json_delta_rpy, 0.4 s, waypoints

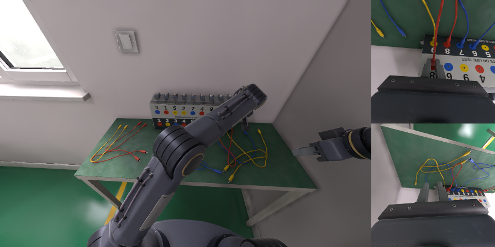R 317 -350 1005, 47 17 -86, -32 95 1, 22. L 568 -193 943, 58 0 -82, 0 100 0, 11. Base. Camera 55 4 1334, 75 5 -66, 6 -100 0

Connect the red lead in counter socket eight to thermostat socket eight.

{"right": {"position": {"x": -1.9, "y": 0.0, "z": 1.0}}, "left": {"position": {"x": 23.4, "y": 0.1, "z": 1.6}, "rotation": {"roll": -0.1, "pitch": -3.1, "yaw": 0.3}, "grip": 0.00}, "base": {"forward": -0.4, "left": 0.1, "turn_left": 0.0}}
